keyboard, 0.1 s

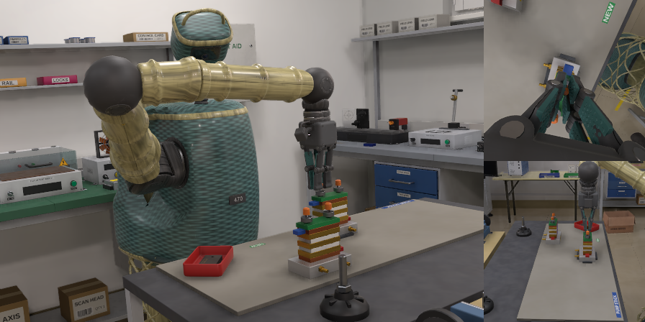R 172 262 1338, 0 100 1, -56 0 83, 7. Camera 410, -1 15 99, 100 6 0

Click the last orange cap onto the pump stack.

> f4 x7
